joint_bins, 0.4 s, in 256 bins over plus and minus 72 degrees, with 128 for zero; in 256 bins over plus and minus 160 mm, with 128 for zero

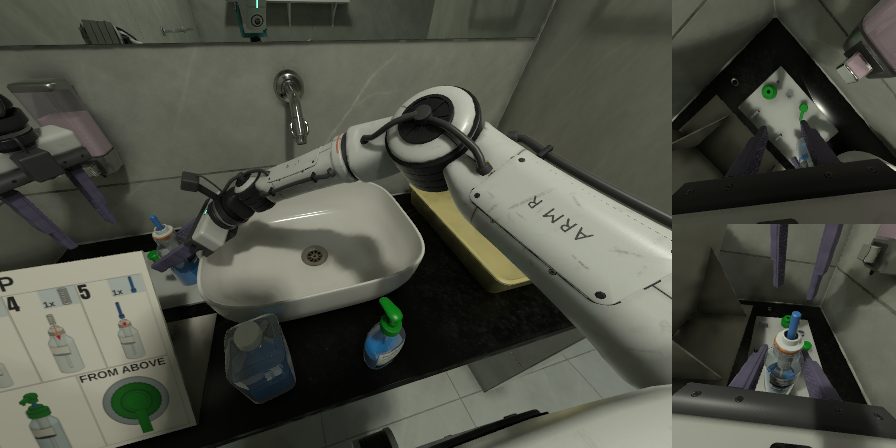R joints 103 -8 -131 61 19 24 -88, 548 243 94, 11 84 -54, 99 -13 0, 59. L joints 116 42 -111 70 -77 92 -99, 564 344 175, 5 8 -100, 82 -57 0, 60. Torso joints 241. Base. Camera 151 -22 460, 72 -19 -67, -26 -97 0

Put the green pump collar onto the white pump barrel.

128 128 128 128 128 128 128 97 112 131 126 104 132 120 154 120 128 128 128 128
